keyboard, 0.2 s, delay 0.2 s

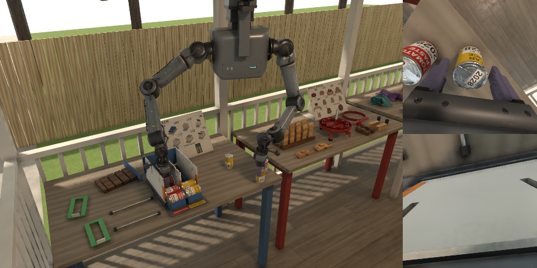R -243 987 1383, 0 100 0, -50 0 87, 53. L 316 1000 1494, -1 100 0, -41 -1 -91, 74. Base. Camera 1872, -2 44 90, 100 4 0

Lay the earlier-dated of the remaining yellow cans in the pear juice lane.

R> f2 z15 L> x32
